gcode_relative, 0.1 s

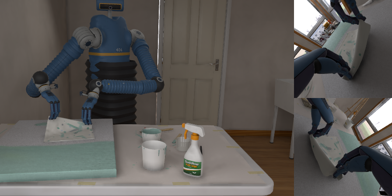R 293 -652 127, 0 -1 -100, 100 5 0, 4, tips 15 20 145, 23 39 141, 5 39 141, -10 42 138. L 366 -482 76, 1 -4 -100, -55 84 -4, 3, tips 15 -22 145, 23 -40 142, 6 -41 142, -10 -41 138. Camera 1716 -1379 567, -68 71 -21, 72 69 2

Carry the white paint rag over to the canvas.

T1 G91 G1 X-6.9 Y3.2 Z-4.4 A0.0 B0.0 C0.0 S0.2
T2 G91 G1 X-6.5 Y2.8 Z-7.4 A0.7 B0.7 C0.0 S0.0
